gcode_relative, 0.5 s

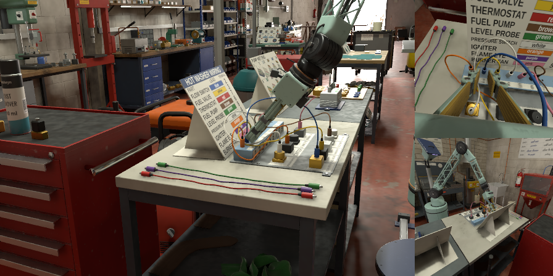R 659 -504 942, 14 -60 -78, -97 -23 0, 26. Base. Camera 1791 190 1315, -75 -59 -28, -61 79 -3

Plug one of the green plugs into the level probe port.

G91 G1 X-12.9 Y57.0 Z73.8
